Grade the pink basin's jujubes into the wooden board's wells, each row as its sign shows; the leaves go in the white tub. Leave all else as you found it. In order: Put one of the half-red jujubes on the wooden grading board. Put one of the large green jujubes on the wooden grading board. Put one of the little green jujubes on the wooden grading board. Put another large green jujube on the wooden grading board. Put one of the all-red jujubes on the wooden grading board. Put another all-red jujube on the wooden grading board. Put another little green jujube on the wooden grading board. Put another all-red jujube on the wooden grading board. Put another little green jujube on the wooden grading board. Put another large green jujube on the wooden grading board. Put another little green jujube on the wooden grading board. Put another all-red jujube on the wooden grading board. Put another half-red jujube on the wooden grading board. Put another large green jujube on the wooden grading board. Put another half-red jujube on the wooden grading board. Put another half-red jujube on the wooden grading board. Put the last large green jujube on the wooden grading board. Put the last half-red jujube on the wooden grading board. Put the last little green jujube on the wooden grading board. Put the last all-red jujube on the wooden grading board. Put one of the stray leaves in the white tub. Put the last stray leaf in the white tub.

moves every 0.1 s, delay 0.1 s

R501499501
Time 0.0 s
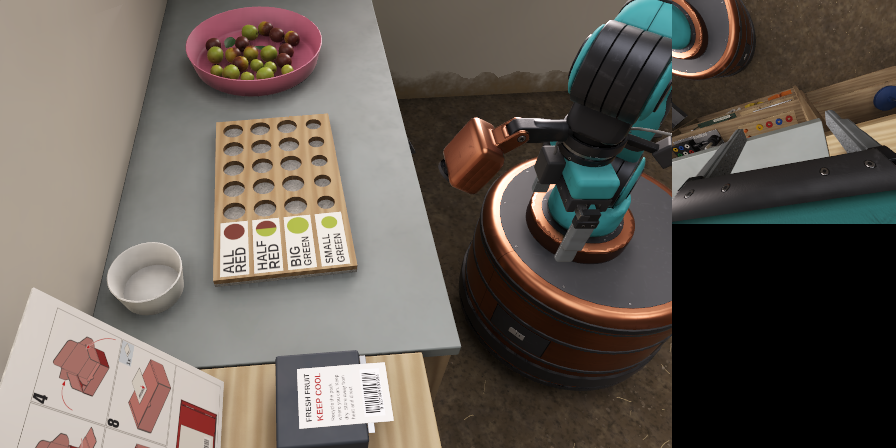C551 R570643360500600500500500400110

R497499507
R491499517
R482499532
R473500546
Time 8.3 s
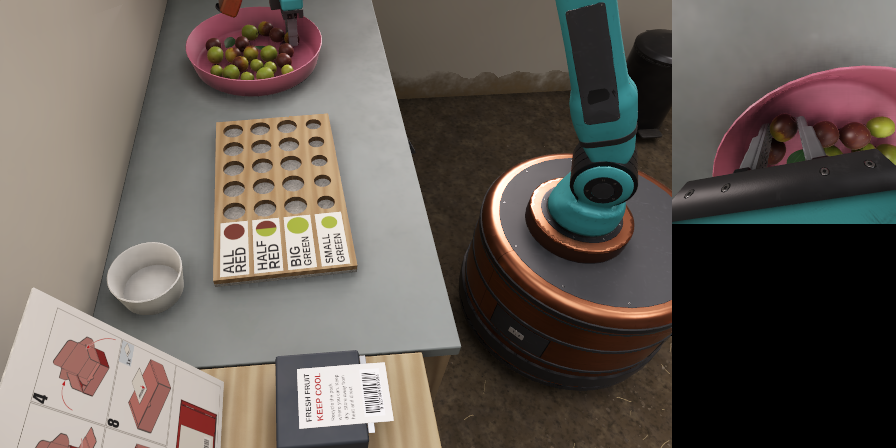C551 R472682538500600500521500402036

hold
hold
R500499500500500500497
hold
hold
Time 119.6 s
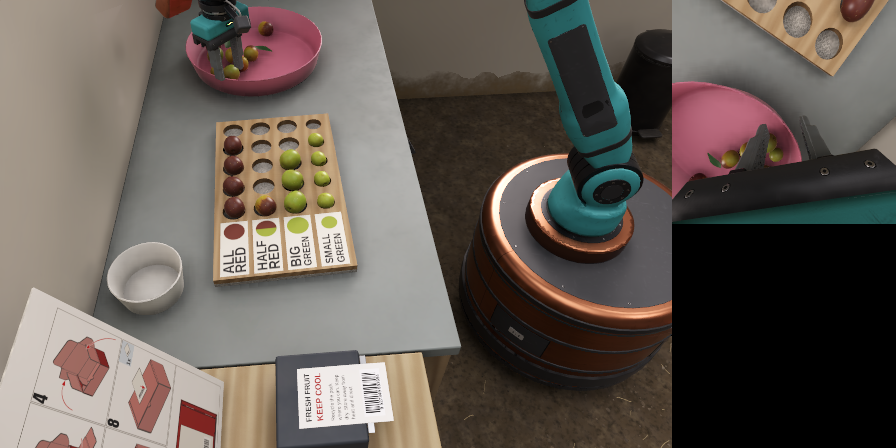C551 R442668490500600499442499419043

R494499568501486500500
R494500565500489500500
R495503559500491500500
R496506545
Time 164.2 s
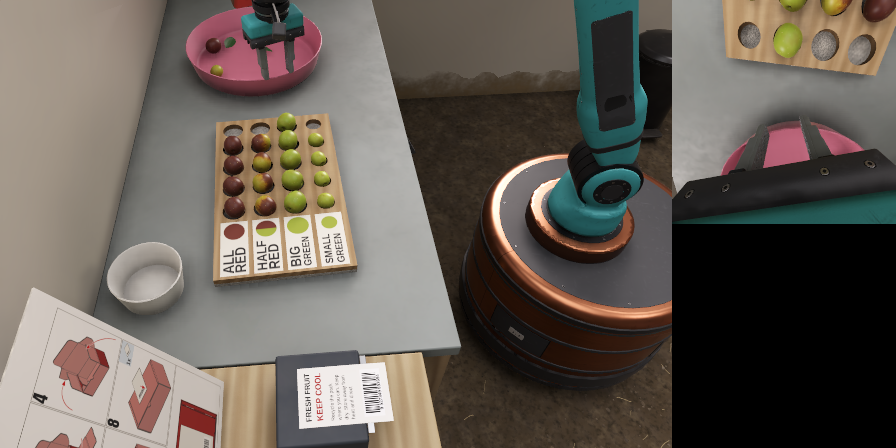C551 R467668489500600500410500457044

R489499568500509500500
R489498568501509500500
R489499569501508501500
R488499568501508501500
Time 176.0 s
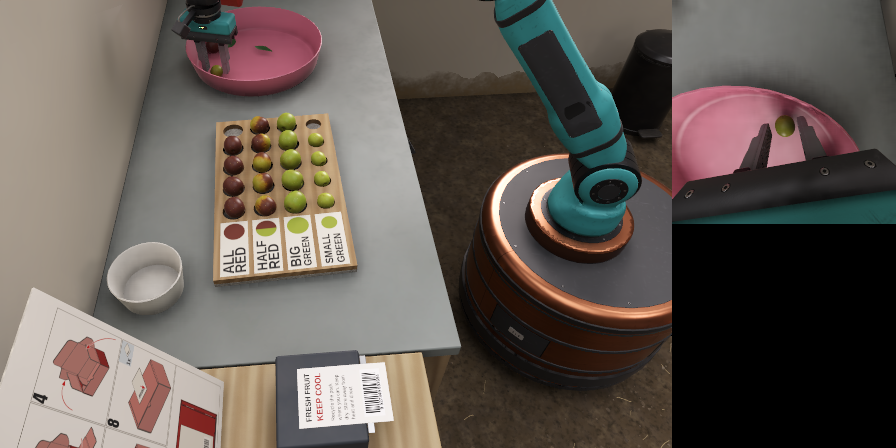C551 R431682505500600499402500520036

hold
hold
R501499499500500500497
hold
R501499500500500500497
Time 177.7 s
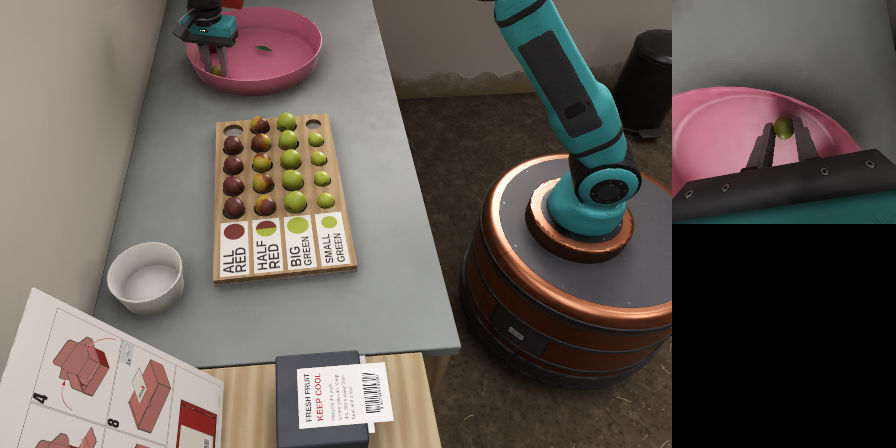C551 R431682505500600500402500520026

R501483499
R505469496
R511457490
R523455481
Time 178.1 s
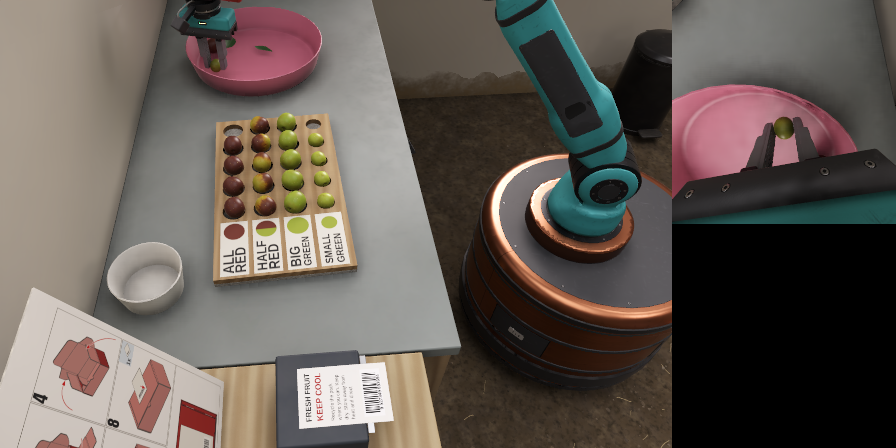C551 R433674504500600500402500520026

R535464470
R545478462
R550489457
R552495455
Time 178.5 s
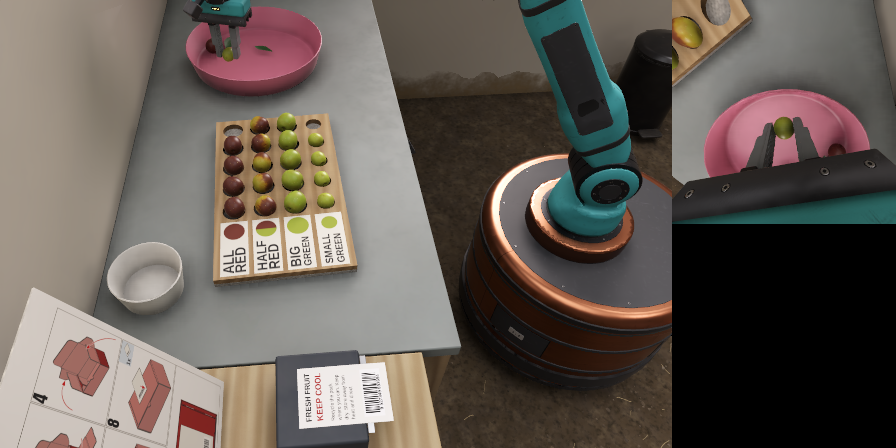C551 R446665493500600500402500521026

R553498455
R553498455
R552498456
R552499456
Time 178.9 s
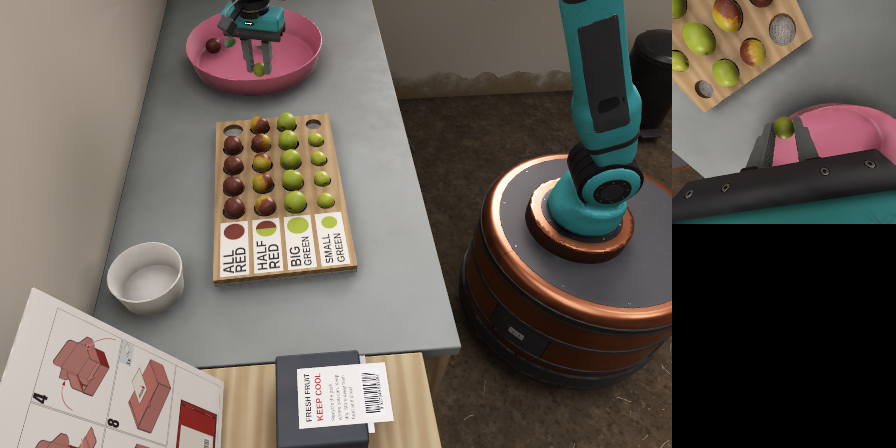C551 R464665478500600500402500521026

R552501456
R551506458
R547515460
R537525469
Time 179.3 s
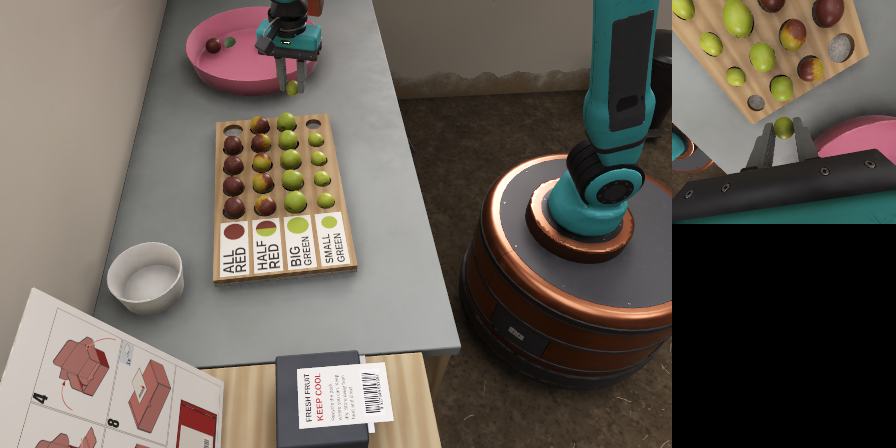C551 R481667463500600500402500521026

R524533480
R512533491
R505527497
R501516500
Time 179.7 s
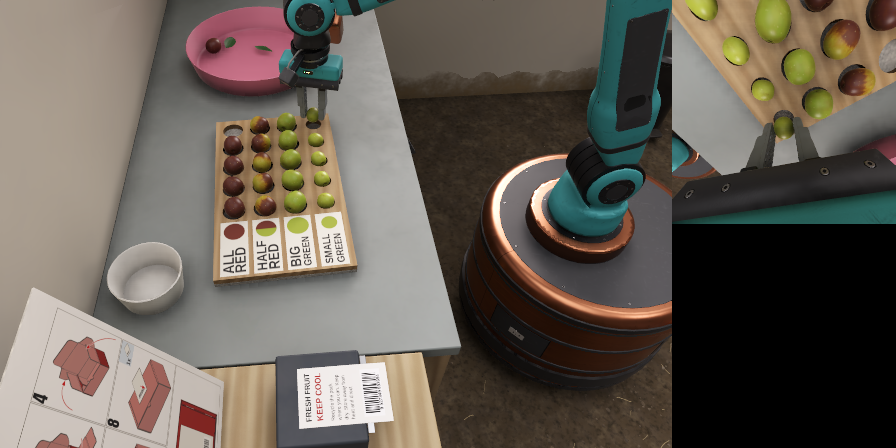C551 R487678458500600500402500521026

R501507500
hold
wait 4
R501498501
R500498502
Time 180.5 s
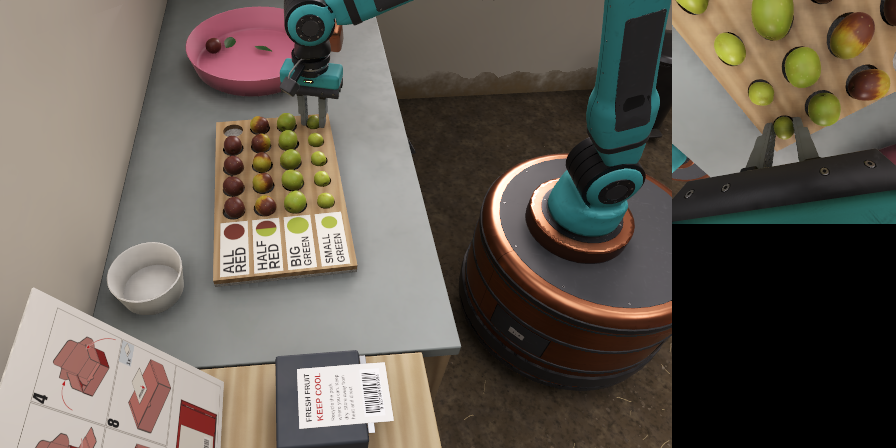C551 R487680458500600500402500520026

hold
hold
R501499500
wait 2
R501498500500500500515
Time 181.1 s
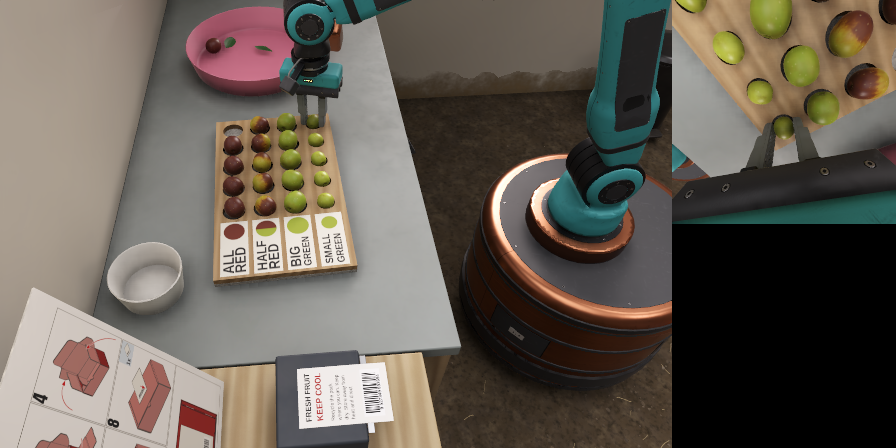C551 R487680459500600500402500520026

R501496501
R501487501
R499477503
R490468513500496501500
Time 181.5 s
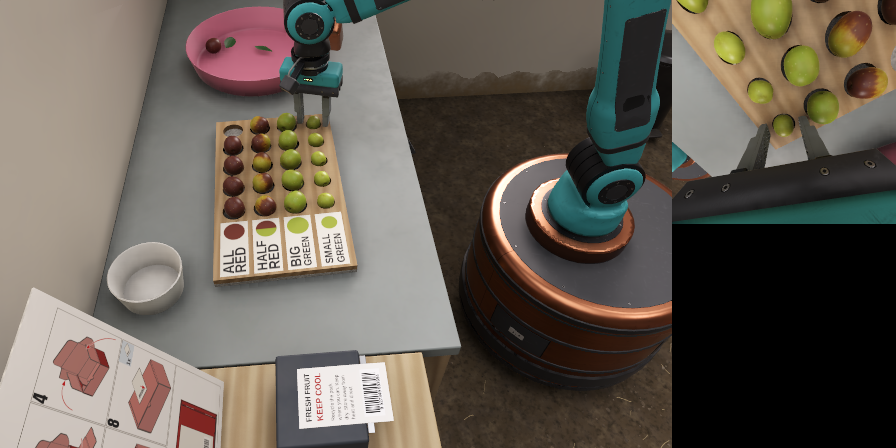C551 R487678459500600500402500520041

R479467526500491500500
R467476540500486500500
R460486548500482500500
R457494553500480500500
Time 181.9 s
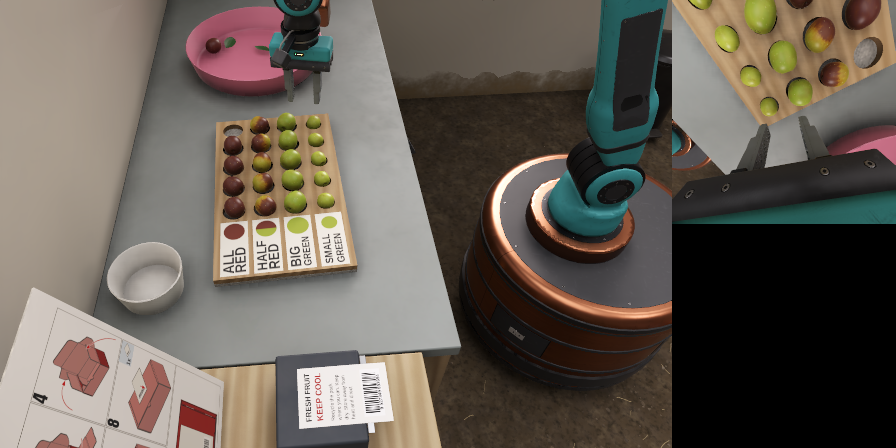C551 R479668468500600500400500510041

R456497554500479500500
R456499554500478500500
R456500554500477501500
R457500554500477501500
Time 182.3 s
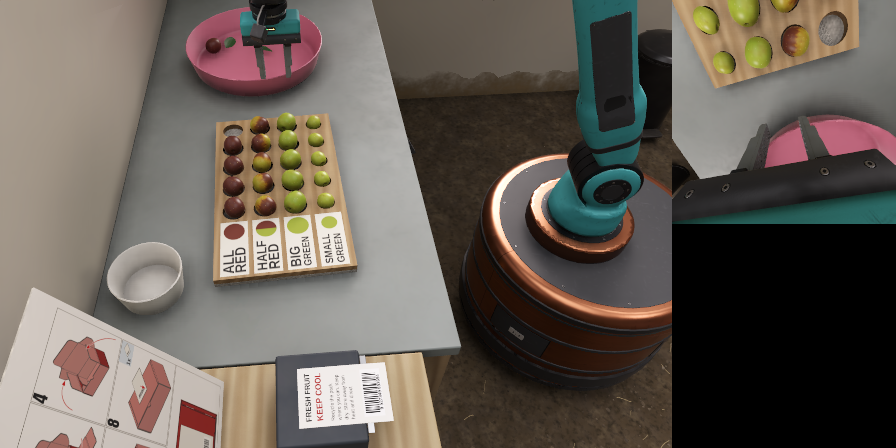C551 R463668486501600500401501484041

R457499554500477501500
R456499554500477501500
R456499554500477501500
R456499554501478501500
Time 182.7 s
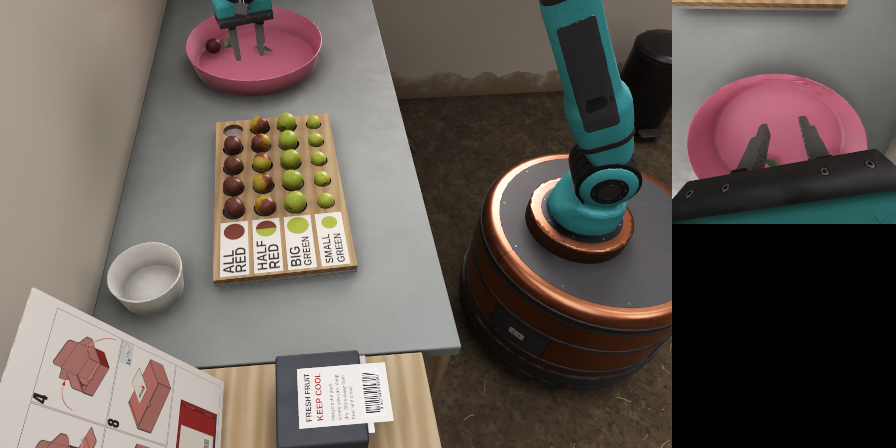C551 R448668504500600499410500457041

R457499552501479501500
R458501550501480500500
R462503546500482500500
R471506536500486500500
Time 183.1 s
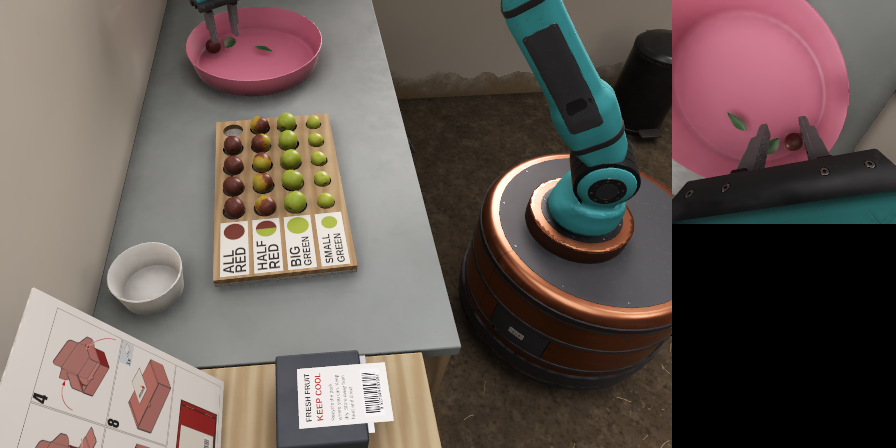C551 R433668522501600500423500436041

R481507524500491501500
R491505511
R497502504
hold
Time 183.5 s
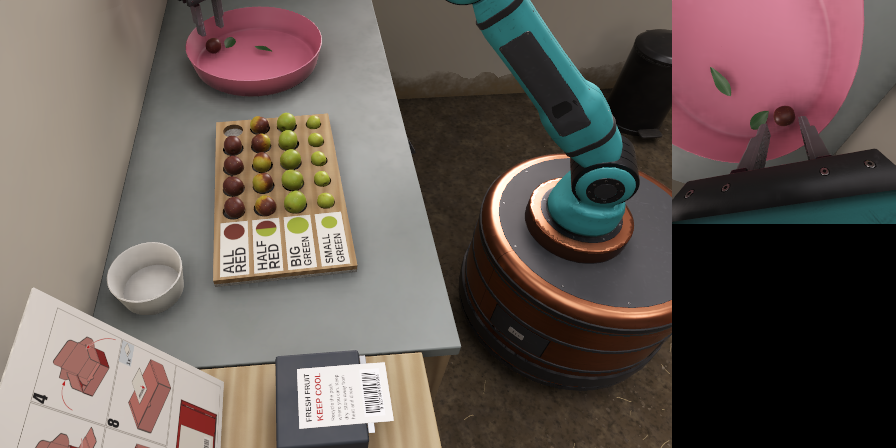C551 R426671531500600499431500428041

hold
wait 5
R501498497
hold
hold
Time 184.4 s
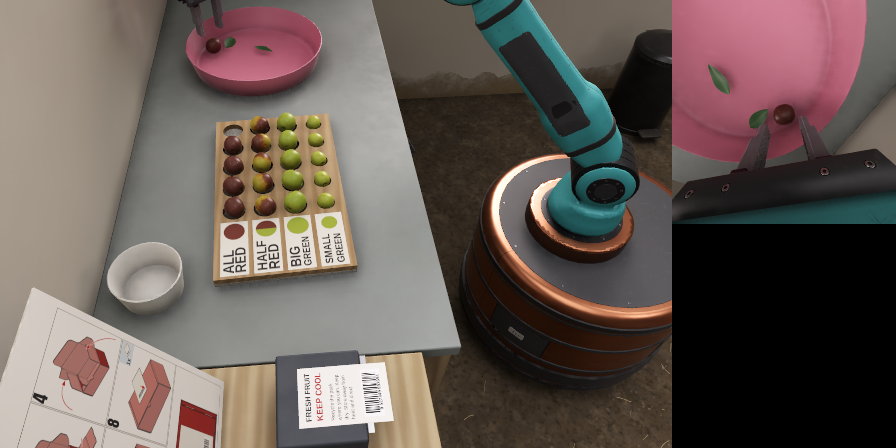C551 R426671530500600500430500428041

hold
hold
R501506499
R501515499
R501523499
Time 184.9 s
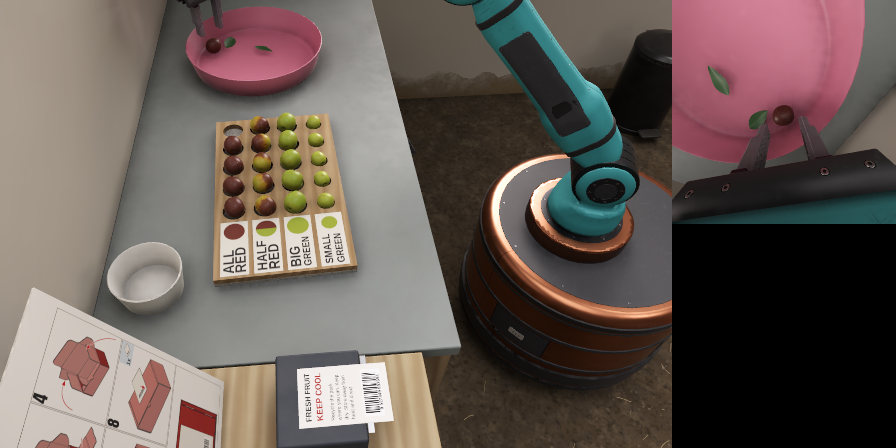C551 R426672530500600500430500428041

R501524500
R502520499
R502514499
R501507499
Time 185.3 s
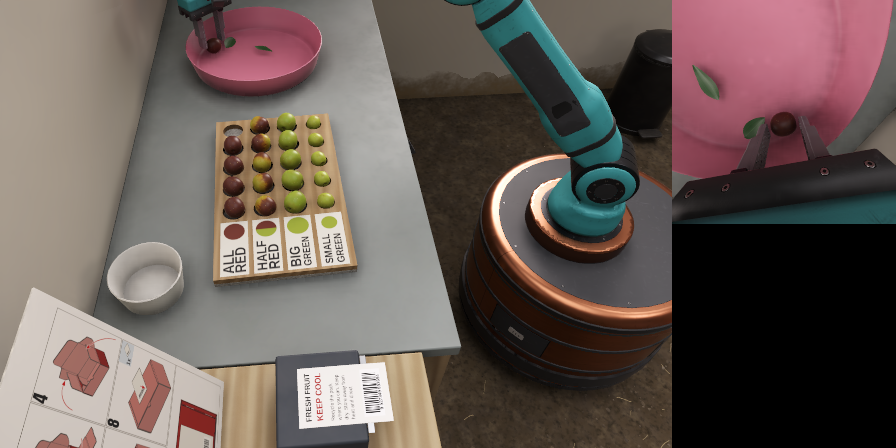C551 R426680530500600500430500428041

hold
hold
hold
R501498499500500500497
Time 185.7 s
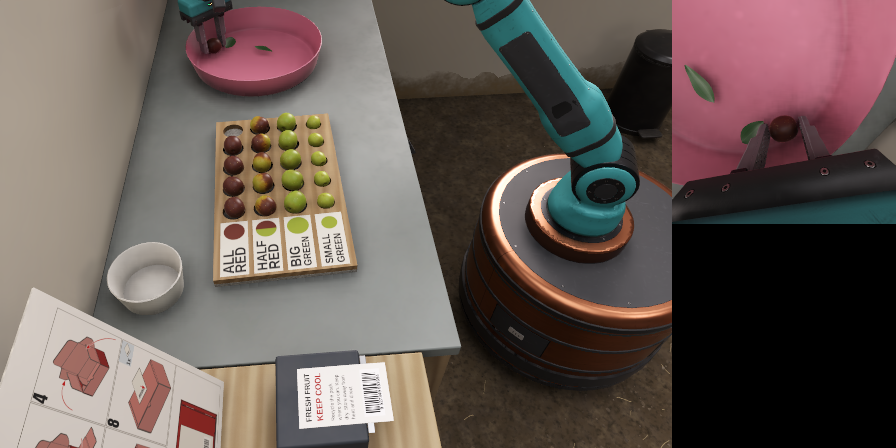C551 R426682530500600500430500428041

hold
R501499499500500500497
hold
R501499499500500500497
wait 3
R501487499
R502475497
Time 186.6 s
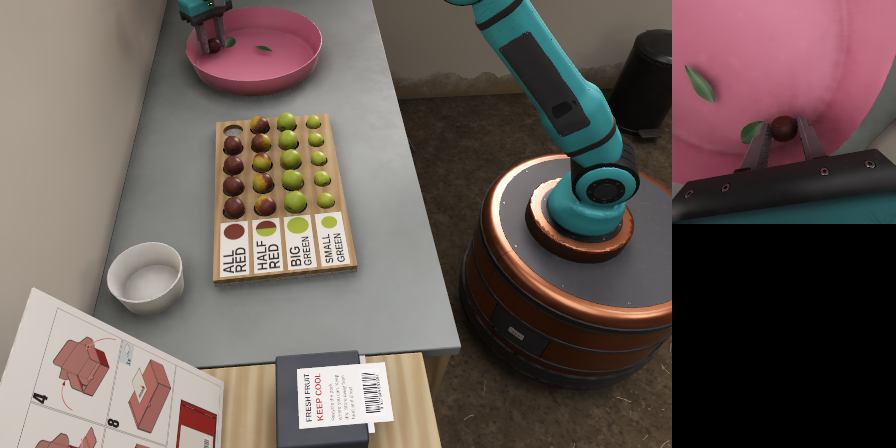C551 R426682530500600499430500428036

R504459488
R508453474
R512460456
R516474443
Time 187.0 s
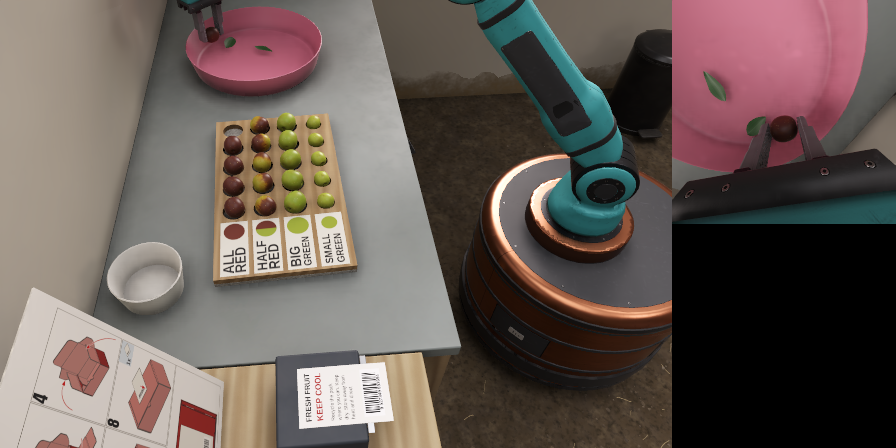C551 R427669525500600499430500428036

R518488434
R519494431
R519497430
R519498430
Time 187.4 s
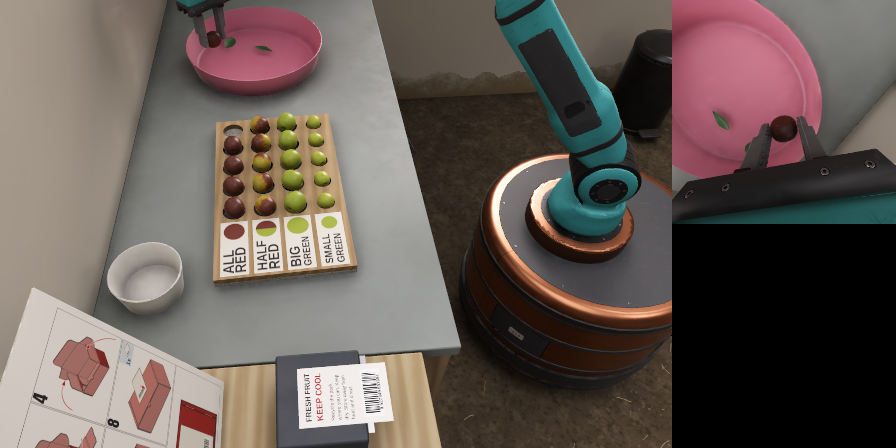C551 R433665504500600500430500428036

R519499430
R519498430
R519499430
R519500431
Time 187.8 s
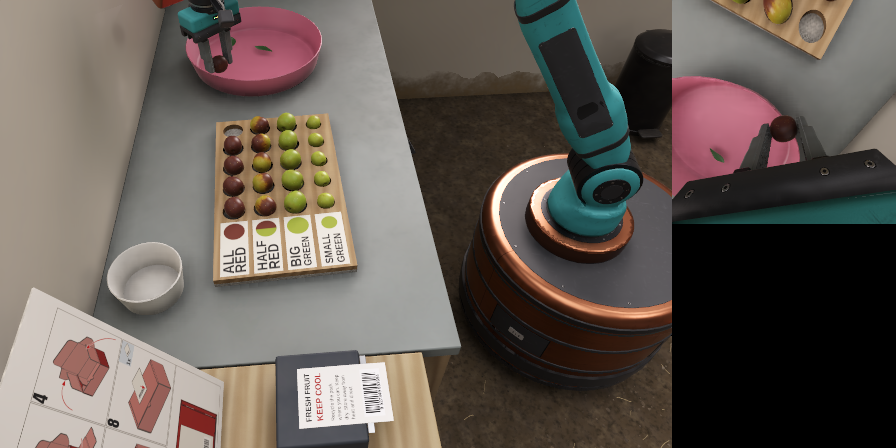C551 R440665480500600500430500428036

R519509434
R517517439
R512529456
R507535474
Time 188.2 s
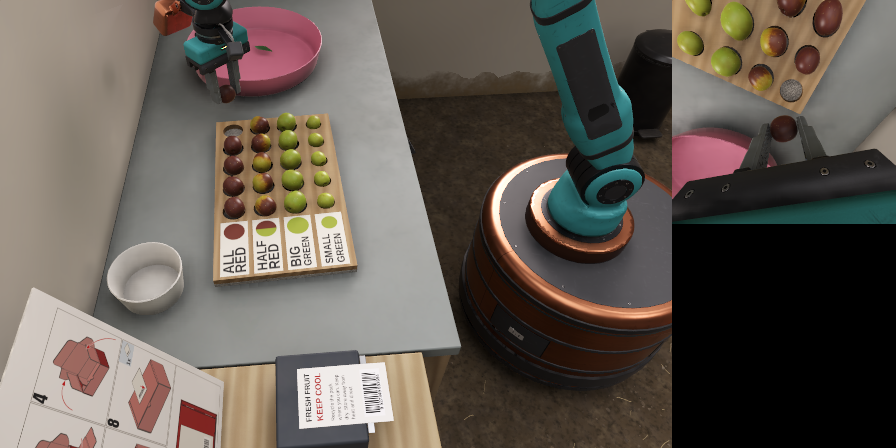C551 R446669458500600500430500428036

R504532490
R502524497
R502512500
hold
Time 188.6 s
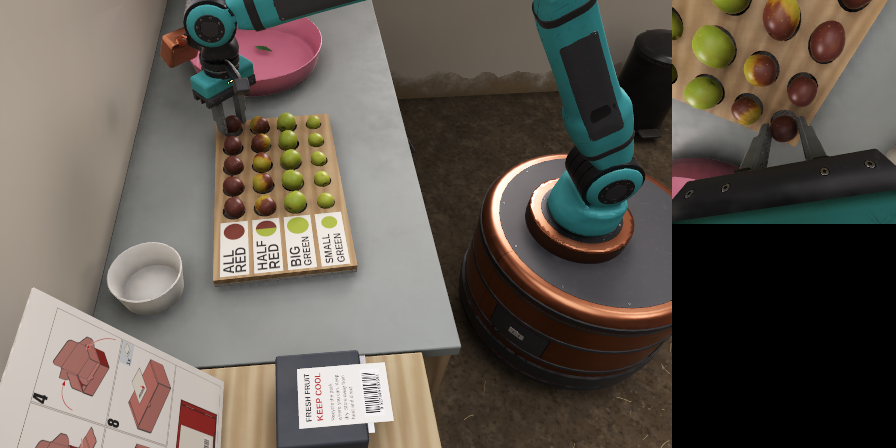C551 R447680453500600500430500428036

hold
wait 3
R500499501
R500499502
hold
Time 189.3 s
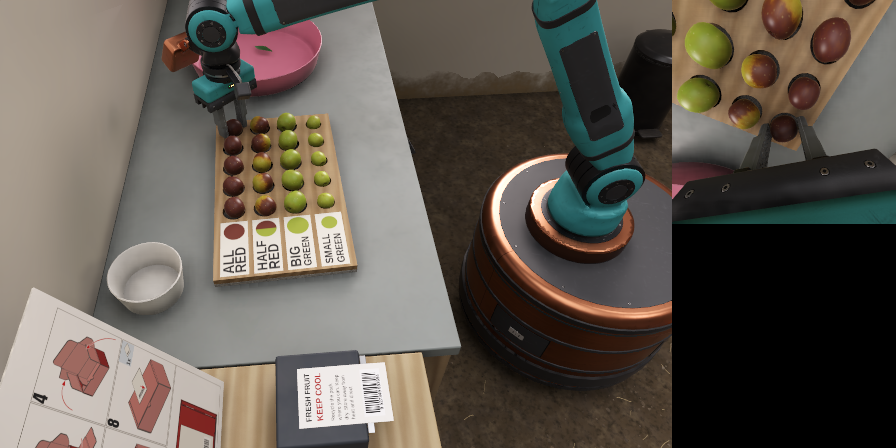C551 R447680453500600500430500428036

R501499501
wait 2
R501498500500500500511
R501496500
R501488500
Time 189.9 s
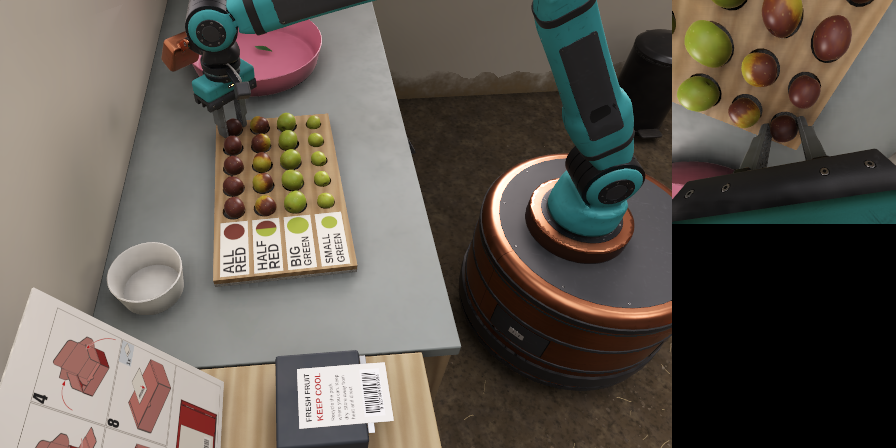C551 R447680454500600500430500428047

R501478503
R499469515500499500500
R497467530500498500500
R494474547500495500500
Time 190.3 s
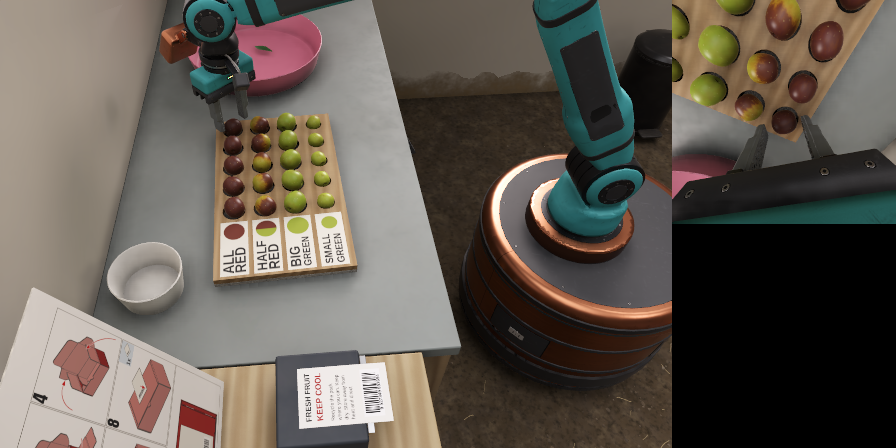C551 R447673456500600500431500428047

R493484557500493500500
R492493563500490500500
R492497565500488500500
R492498565500486500500
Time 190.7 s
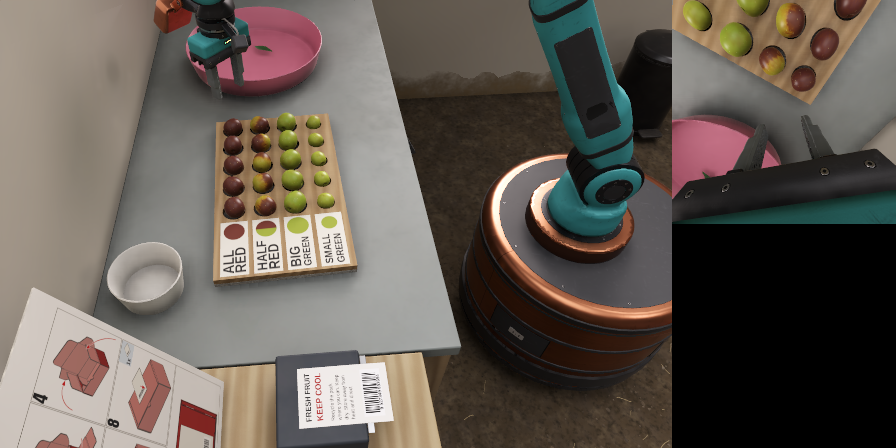C551 R444668475500600499438500422047

R492499565501484500500
R492499565501484501500
R492499565501483501500
R492499565500484500500
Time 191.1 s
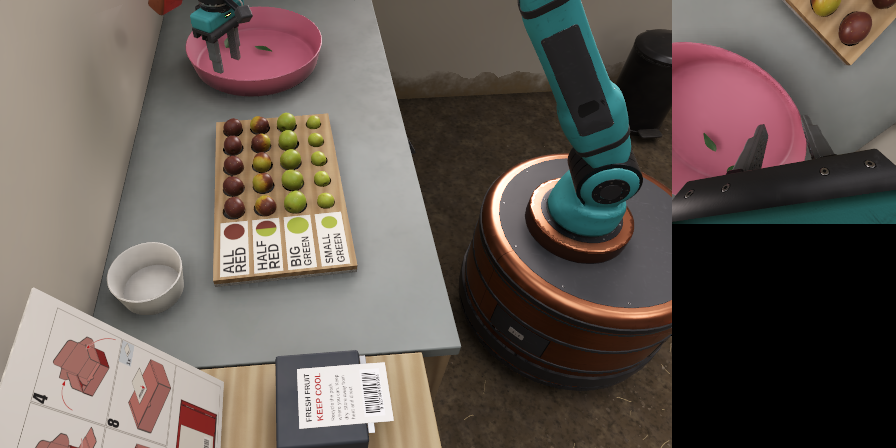C551 R440668497500600500453500412047

R492498565500484500500
R492499565500486500500
R492500564500487500500
R493501560501490500500
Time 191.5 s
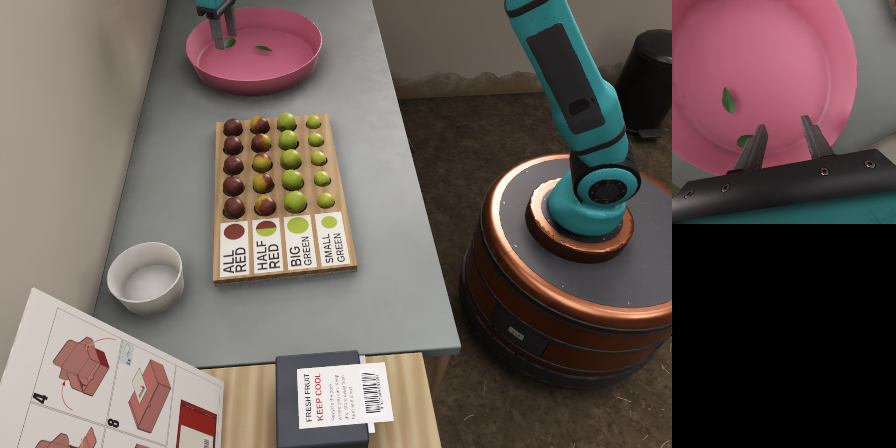C551 R437668520500600499470499405047

R493503554501492500500
R495505541
R497506527
R499505513500499500500
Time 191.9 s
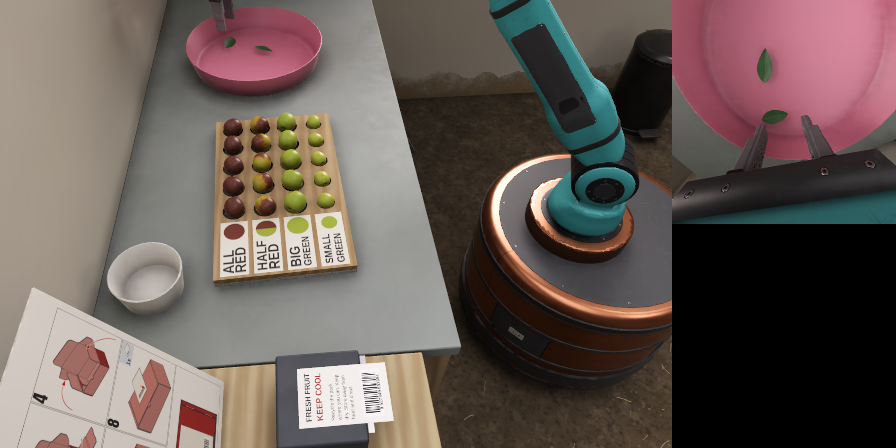C551 R434670538501600500479500402047

hold
hold
hold
hold
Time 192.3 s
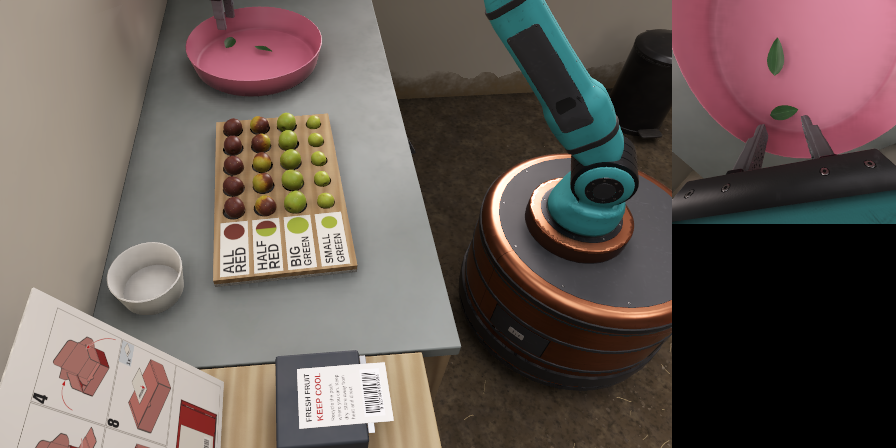C551 R434671540501600500479500402047

hold
hold
hold
hold
R501498498
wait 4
R501508499500500501511
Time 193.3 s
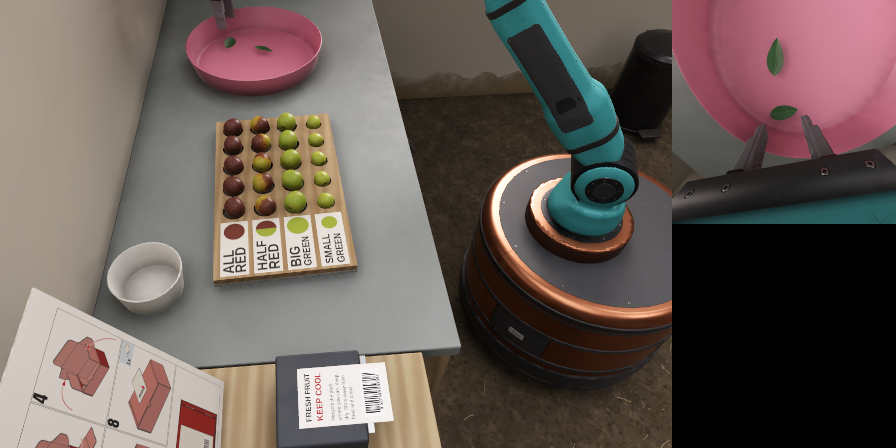C551 R434671539501600500479500402047

R501518499
R501528499
R501531499
R501527499501500500500
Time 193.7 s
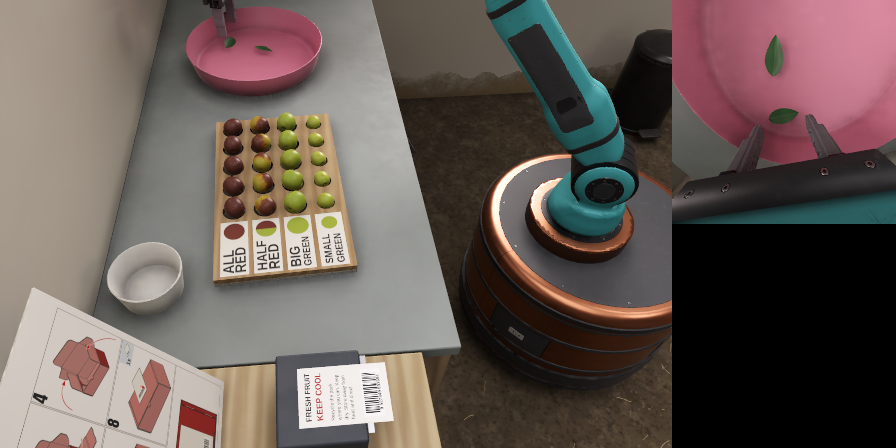C551 R434678539500600500479499402058

R501519499
R501509499
hold
hold
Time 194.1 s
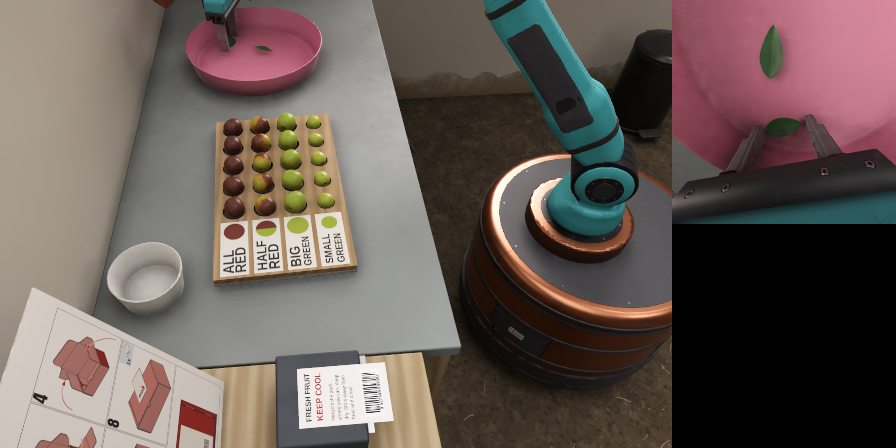C551 R434684539500600500479500402058

hold
R501499499500500501497
R501499499500500501496
hold
R501498500500500500497
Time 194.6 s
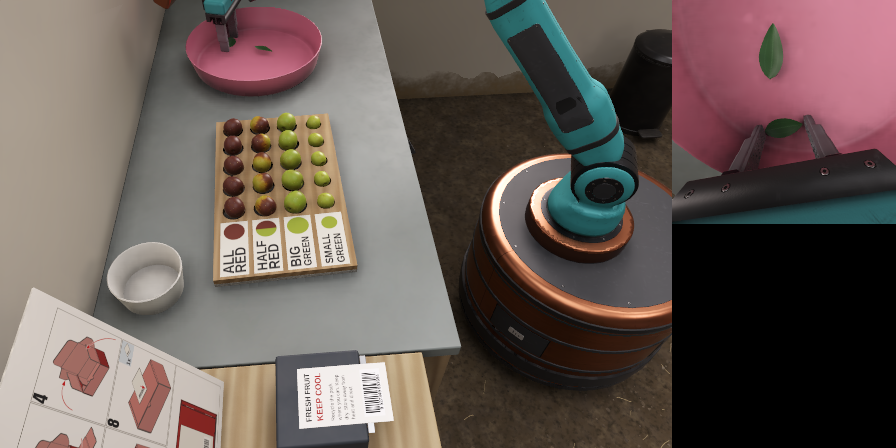C551 R434685539499600500479500402054

hold
R501498499500500500497
R501498499
hold
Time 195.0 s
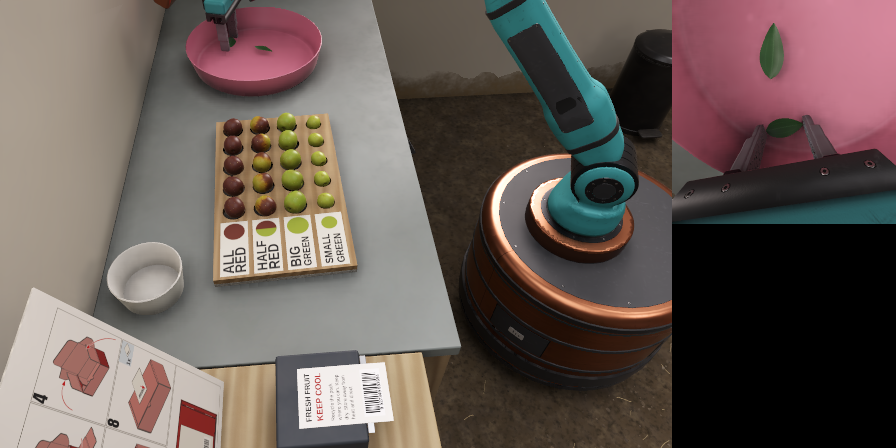C551 R434685539499600500479500402050

hold
hold
R501488499
R501475498500501500500
R501457493500506500500
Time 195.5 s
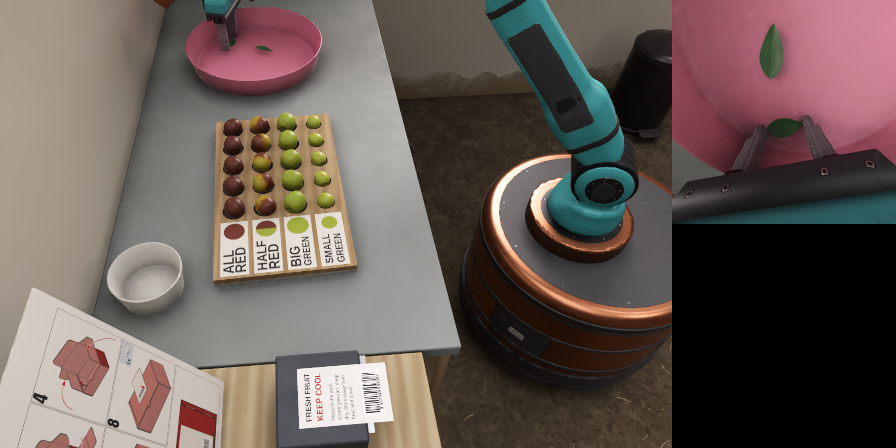C551 R434683539500600500479500402050

R500446484500512500500
R499448468500518500500
R498459452500522500500
R497475438500523500500
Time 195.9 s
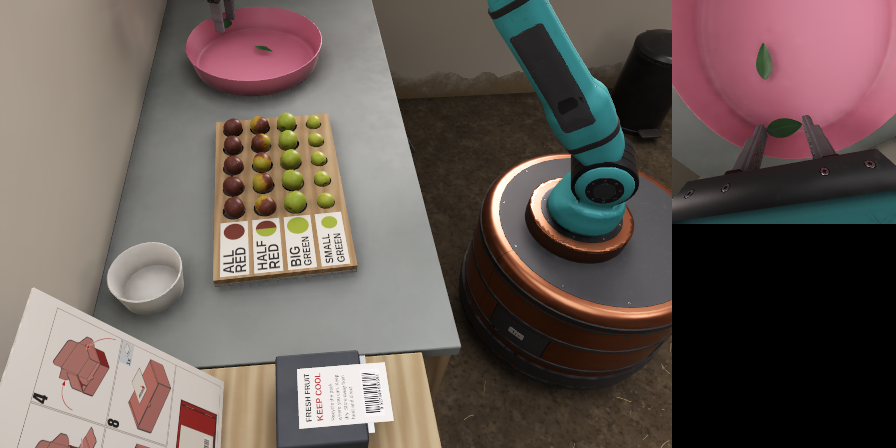C551 R434667533499600500465500406050

R497486432500524500500
R497494429500524500500
R497498429500524500500
R497499429500523499500
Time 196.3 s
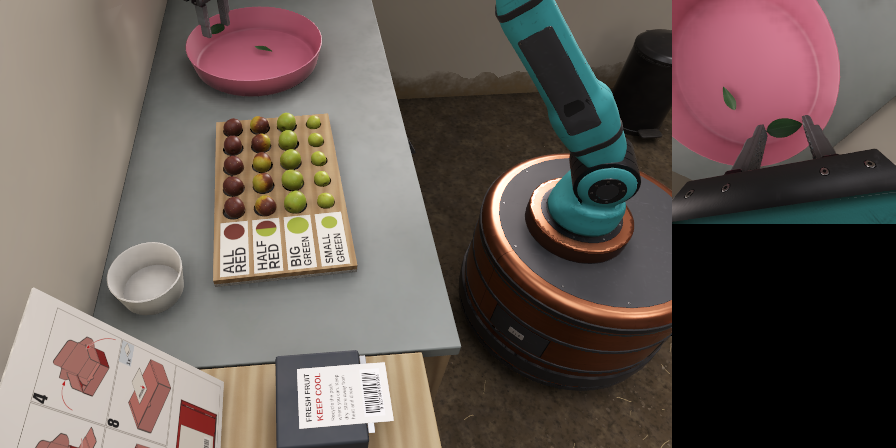C551 R433662510500600500440500420050

R497498429500523500500
R497498429500523500500
R497499429500524500500
R497499429500524500500
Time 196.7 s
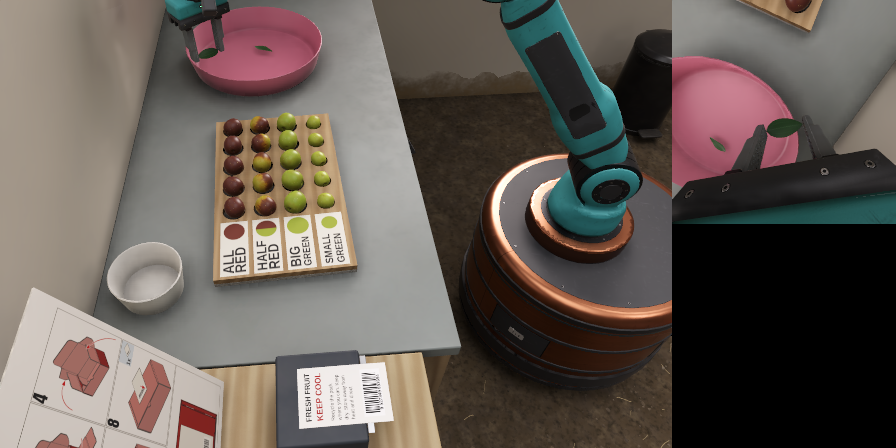C551 R431662486500600501420500440050

R497499429500524500500
R497499430500523500500
R497498430499523500500
R496499430499523500500
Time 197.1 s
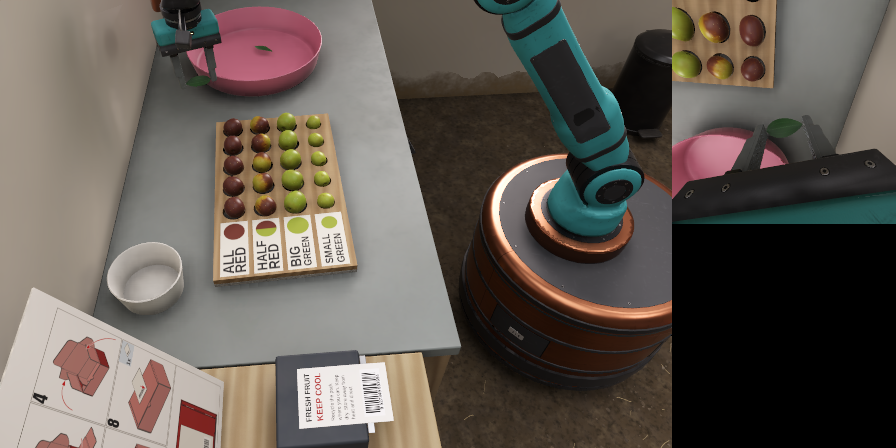C551 R430662462500600501406500465050

R496498430499524500500
R497499430500524500500
R497499430500523500500
R497499430500520500500
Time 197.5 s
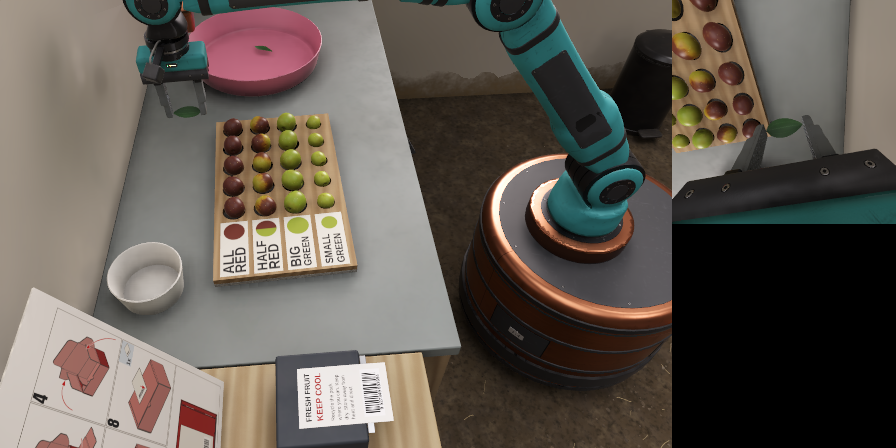C551 R429662438500600501400500493050

R497498430499516500500
R497499430
R497499431499504500500
R497498431
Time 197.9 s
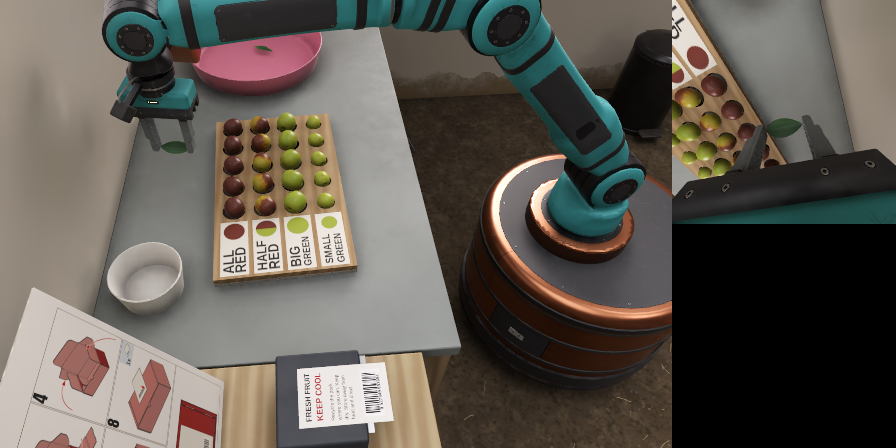C551 R428662414500600501401500510050

R497499431
R497498430
R497499431
R497502431
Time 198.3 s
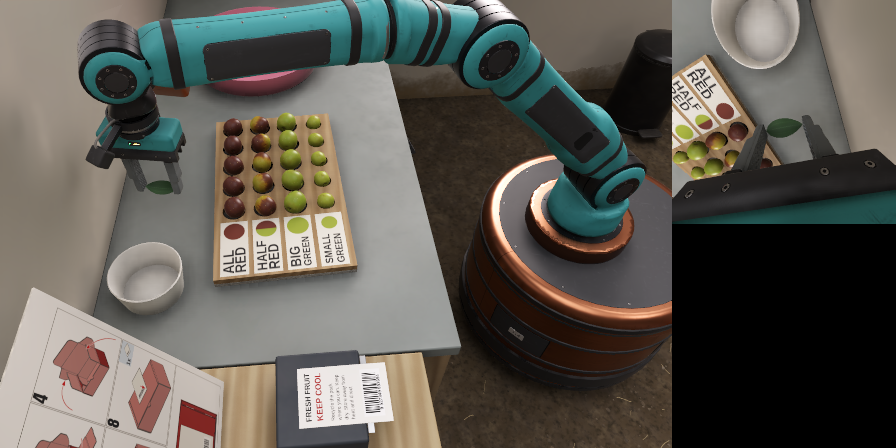C551 R427662389500600501401500511050

R497507433
R497521442
R498534455
R500543473
